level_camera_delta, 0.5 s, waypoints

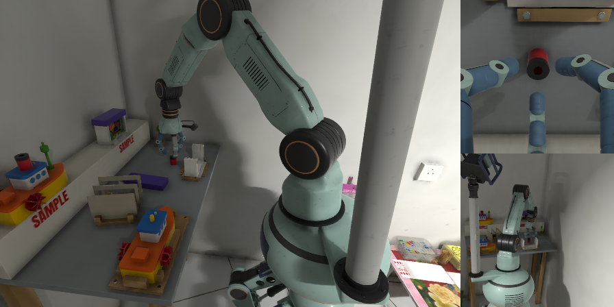R -209 439 837, -1 100 0, -58 0 -82, 42, tips 0 -29 146, 25 14 146, -25 14 147. Base. Camera 495, 2 46 89, 100 -5 0

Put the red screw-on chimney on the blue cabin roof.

R500525499500501500501t500500500i500500500m500500500
